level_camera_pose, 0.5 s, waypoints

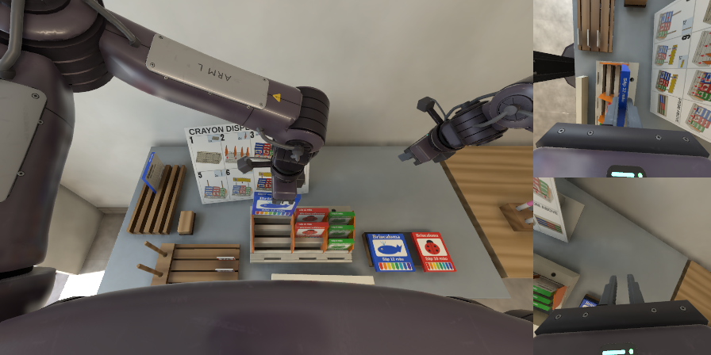R 396 483 385, 0 92 39, 82 -22 52, 18. L 25 502 261, -11 99 0, 0 0 100, 12. Base. Head 0 57. Camera 773, 0 84 54, 100 0 0
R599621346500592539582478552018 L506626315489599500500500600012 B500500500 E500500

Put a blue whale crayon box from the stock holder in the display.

L508629315489599500500500600000
